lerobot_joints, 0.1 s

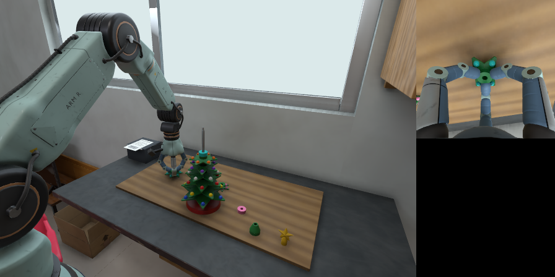R joints -18 38 93 -4 42 -29, 499 164 26, -1 -1 -100, 64 77 -1, 19, tips 0 -19 132, 15 8 131, -14 8 132. Torso joints 278. Base. Camera -35 -435 482, 73 58 -36, 62 -78 0
{"j1.pos": -17.7, "j2.pos": 37.9, "j3.pos": 93.0, "j4.pos": -4.0, "j5.pos": 42.3, "j6.pos": -29.5, "grip.pos": 13, "thumb_x.pos": 0.0, "thumb_y.pos": -19.0, "thumb_z.pos": 131.6, "index_x.pos": 14.8, "index_y.pos": 8.4, "index_z.pos": 131.5, "middle_x.pos": -14.2, "middle_y.pos": 8.4, "middle_z.pos": 132.0, "t1.pos": 277.7, "forward.pos": 0.0, "left.pos": 0.0, "turn_left.pos": 0.0}

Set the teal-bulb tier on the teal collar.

{"j1.pos": -17.5, "j2.pos": 35.0, "j3.pos": 93.1, "j4.pos": -3.7, "j5.pos": 45.0, "j6.pos": -30.0, "grip.pos": 3, "thumb_x.pos": 0.0, "thumb_y.pos": -14.5, "thumb_z.pos": 129.4, "index_x.pos": 6.7, "index_y.pos": 3.8, "index_z.pos": 126.7, "middle_x.pos": -6.2, "middle_y.pos": 3.4, "middle_z.pos": 127.0, "t1.pos": 277.8, "forward.pos": -0.2, "left.pos": 0.1, "turn_left.pos": 0.0}
